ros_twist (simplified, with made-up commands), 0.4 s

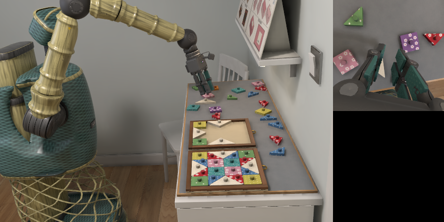R 757 -6 85, 32 -11 -94, -31 -95 0, 25. Base. Camera 905 -1588 629, -19 91 -37, 98 17 -9

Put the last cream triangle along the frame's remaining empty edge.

twist: {linear: {x: -0.001, y: 0.049, z: -0.024}, angular: {x: -0.01, y: 0.01, z: -0.25}}
gripper: {position: 0.025}
cmd_vel: {linear: {x: 0.000, y: 0.000}, angular: {z: 0.000}}
